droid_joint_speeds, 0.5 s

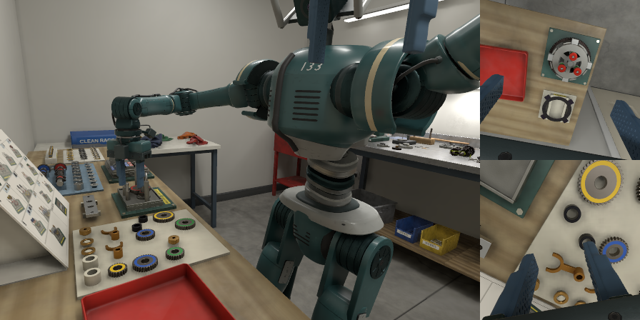R joints 69 63 -76 108 80 -89 -2, 429 -305 125, 0 0 -100, -72 70 0, 47. L joints 5 126 29 117 -42 98 -141, 289 300 433, 0 0 -100, 0 100 0, 110. Torso joints 476. Base. Camera 564 515 379, -50 -83 -23, -86 51 3

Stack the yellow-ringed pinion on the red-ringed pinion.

[-0.05, -0.67, -0.07, -0.30, -0.21, -0.02, 0.35, 0.57, 0.00, 0.00, 0.00, 0.00, 0.00, 0.00, 0.00, 0.00, 0.000, 0.000, 0.000, 0.000]
